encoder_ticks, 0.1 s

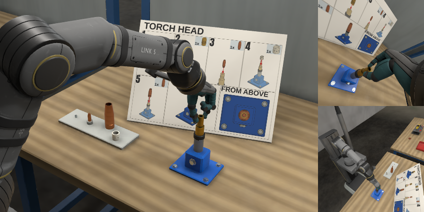R joints 50 21 41 98 -27 30 18, 556 -124 154, 0 -1 -100, 97 -25 0, 8, tips 13 25 104, 13 54 105, 6 37 60. Torso joints 531. Base. Camera -166 -500 660, 71 49 -51, 57 -82 2
2616,2292,2516,3161,1739,2391,2251,8,13,25,104,13,54,105,6,37,60,531,0,0,2048

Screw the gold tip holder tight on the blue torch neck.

2616,2292,2516,3161,1739,2391,2251,4,2,29,104,24,51,105,6,37,60,531,0,0,2048
